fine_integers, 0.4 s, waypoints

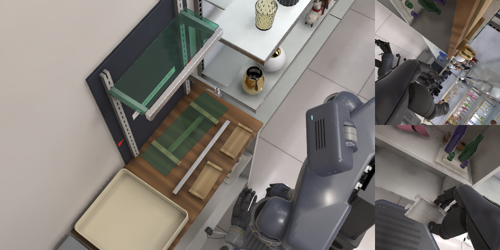R 148 -79 504, 2 15 -99, 99 -13 0, 37, tips 15 28 125, 23 82 128, 3 78 126, -17 74 123, -31 107 101. L 228 62 835, 2 -79 61, -37 56 74, 48, tips 15 -15 124, 21 -79 125, 4 -78 125, -12 -79 122, -28 -81 109. Base. Camera 29 594 2528, 30 -34 -89, -81 -58 -5
14804,-7866,50419,-22881,-20019,-1716,3686,1479,2811,12472,2258,8171,12822,315,7824,12629,-1736,7418,12255,-3122,10662,10090,22817,6179,83508,9057,-1521,3586,4800,1535,-1548,12448,2132,-7853,12538,401,-7844,12518,-1221,-7863,12189,-2764,-8070,10903,0,0,0

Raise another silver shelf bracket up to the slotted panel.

14846,-7893,60434,-22890,-20022,-1713,2217,1407,4258,12061,2250,7591,12809,343,7320,12532,-1768,7144,12200,-2952,10742,10019,22850,6139,93568,9051,-1525,3587,4822,1547,-1519,12451,2155,-7847,12549,403,-7840,12485,-1224,-7847,12186,-2757,-8057,10904,-21,4,-1
